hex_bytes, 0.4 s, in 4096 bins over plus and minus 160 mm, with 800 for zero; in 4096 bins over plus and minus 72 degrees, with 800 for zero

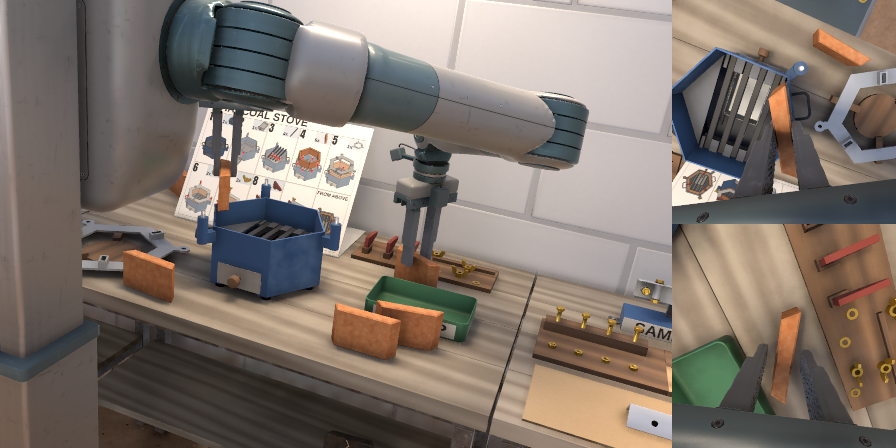R 220 523 1256, 0 100 0, 80 0 60, 40. L -170 372 1229, 0 100 0, -99 0 -14, 19. Base. Camera 589, 4 35 94, 99 -11 0

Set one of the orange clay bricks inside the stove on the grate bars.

800800800800800800AF480080EA1B800800800FF3800800800
